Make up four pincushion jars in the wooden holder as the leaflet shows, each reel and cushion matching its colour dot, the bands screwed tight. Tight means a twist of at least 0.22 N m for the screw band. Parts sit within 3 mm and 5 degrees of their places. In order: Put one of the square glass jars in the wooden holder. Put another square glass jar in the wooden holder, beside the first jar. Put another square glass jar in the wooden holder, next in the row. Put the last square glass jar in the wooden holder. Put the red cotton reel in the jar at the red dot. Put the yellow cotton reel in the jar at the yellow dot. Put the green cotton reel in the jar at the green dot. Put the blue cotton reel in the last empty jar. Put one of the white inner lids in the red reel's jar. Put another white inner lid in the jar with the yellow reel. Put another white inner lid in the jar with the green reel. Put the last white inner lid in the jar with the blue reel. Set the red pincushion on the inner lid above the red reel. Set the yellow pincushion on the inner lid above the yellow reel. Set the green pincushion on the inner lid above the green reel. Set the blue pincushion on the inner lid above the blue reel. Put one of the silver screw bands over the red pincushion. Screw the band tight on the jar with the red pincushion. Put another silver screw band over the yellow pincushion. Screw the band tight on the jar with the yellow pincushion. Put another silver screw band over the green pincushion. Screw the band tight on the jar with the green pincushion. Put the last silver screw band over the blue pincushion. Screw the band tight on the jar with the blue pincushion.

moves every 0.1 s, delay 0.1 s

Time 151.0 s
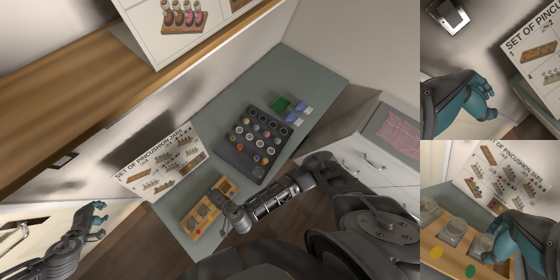C569 R509694244500600500430500572043t515517624i523574625m506575625r490543556e604625270 L392664233500600500558500418029t515475624i524431625m506431626r490460566e378537180 E481569

R500505500
R500505500
R500505500
R500505500
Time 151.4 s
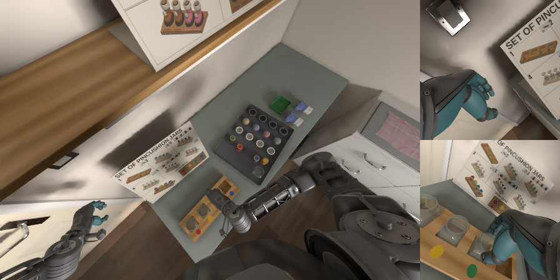C568 R509696243500600500430500572043t515517624i523574625m506575625r490543556e604626270 L392664233500600500558500418029t515475624i524431625m506431626r490460566e378537180 E481569

R500504500
R500503500
R500500500
hold
hold
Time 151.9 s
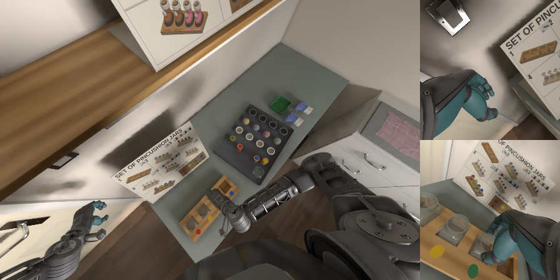C568 R508697243500600500430500572043t515517624i523574625m506575625r490543556e604626269 L392664233500600500558500418029t515475624i524431625m506431626r490460566e378537180 E481569

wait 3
Rt501515498i499493499m500492498
Rt499500500i500499500m500499500
Rt500498500i500502500m500502500
R501500500t500497500i500504500m500504500
Rt501493500i500509500m500509500r500499502
R500498500t500499500i500503500m500503500r500498504
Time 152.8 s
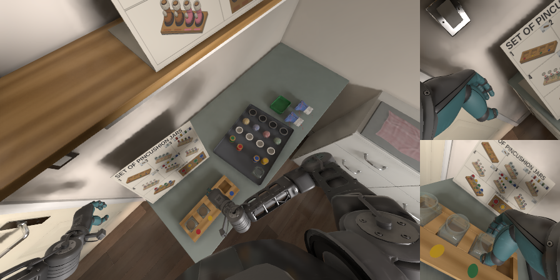C569 R509697243500600500430500572050t514513624i524577625m506578625r490543556e604626270 L392664233500600500558500418029t515475624i524431625m506431626r490460566e378537180 E481569

R501488501t500497500i500505500m500505500r500498506
R505477503t500499500r500499506
R520476511500499500500r500499505
R536481520500497500500e539465509
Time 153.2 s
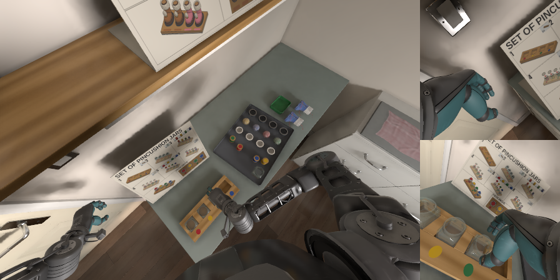C569 R510691244500600500430500571059t515509624i524583625m506584626r490541563e606624270 L392664233500600500558500418029t515475624i524431625m506431626r490460566e378537180 E481569

R546490525500497500500r500500502e547455506
R548497527500498500500e547452497
R549500526500498500500e545451491
R549500526500497500500
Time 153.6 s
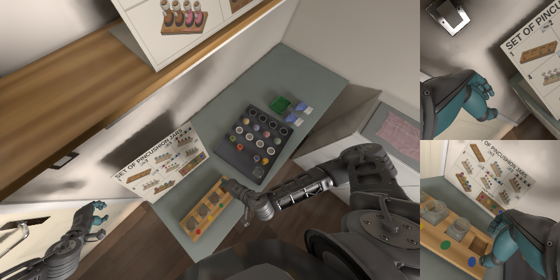C568 R530687255500600500427500568060t515509624i524584625m506585625r490540566e625607271 L392664233500600500558500418029t515475624i524431625m506431626r490460566e378537180 E481569

R549499527500497500500
R548499526500497500500
R548501527500498500500
R548501527500498500500
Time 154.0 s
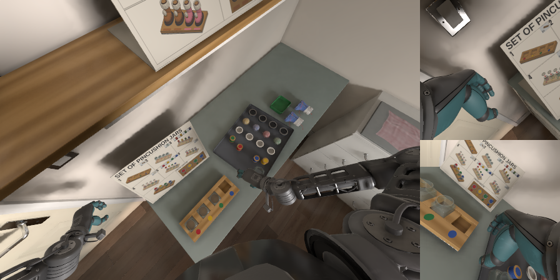C569 R551687267500600500424500565060t515509624i524584625m506585625r490540566e641585263 L392664233500600500558500418029t515475624i524431625m506431626r490460566e378536180 E481569

R546502525500498500500
R541504522500498500500
R530506516500498500500
R519507510
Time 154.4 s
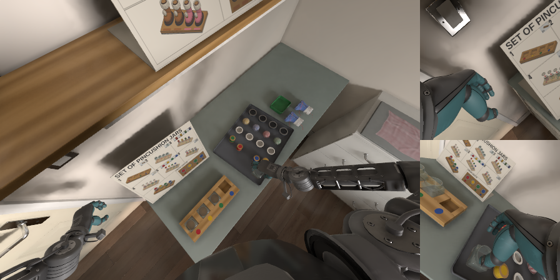C569 R570688277500600500422500563060t515509624i524584625m506585625r490540566e648571255 L392664233500600500558500418029t515475624i524431625m506431626r490460566e378536180 E481569

R508505505
R502502502
hold
hold
hold
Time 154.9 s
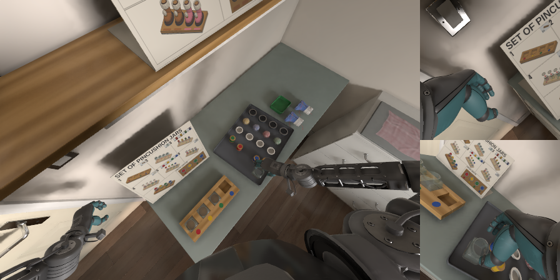C569 R574690279500600500422500562060t515509624i524584625m506585625r490540566e648570254 L392664233500600500558500418029t515475624i524431625m506431626r490460566e378537180 E481569

R499508500
R499516500500499500500
R499519499
R500519499
